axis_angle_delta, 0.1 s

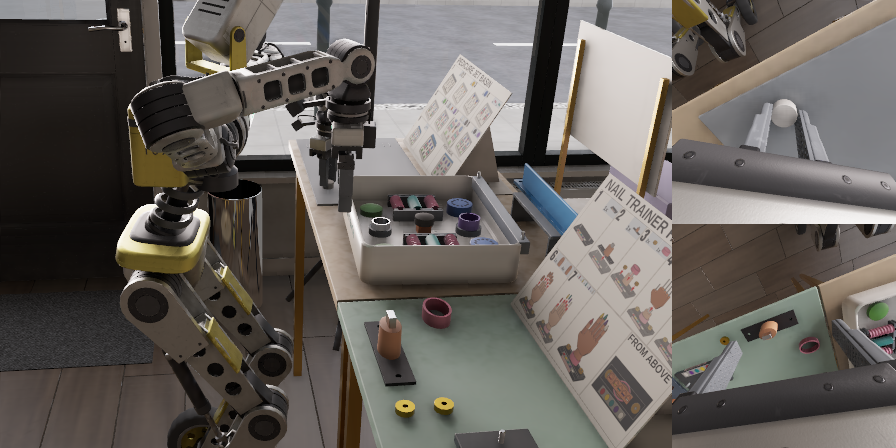R 295 -360 265, 0 0 -100, 0 100 0, 110. L 272 294 28, 0 0 -100, 51 86 0, 29. Base. Camera 260 -1531 740, 2 91 -42, 100 0 4

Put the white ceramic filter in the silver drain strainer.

left position: 0.1 -0.3 2.0; rotation: -0.36 -0.85 0.38 0.1; gripper: 1.9
base: 0.0 0.0 0.0
